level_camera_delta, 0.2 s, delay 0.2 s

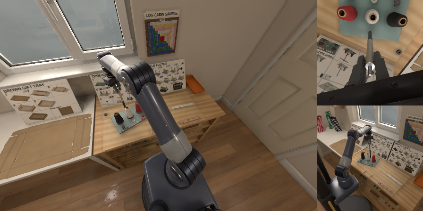R -282 507 548, 0 100 0, -48 0 -88, 18. Base. Camera 1533, 0 78 63, 100 0 0

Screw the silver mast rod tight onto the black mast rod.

R500500500501497500512 B500500500
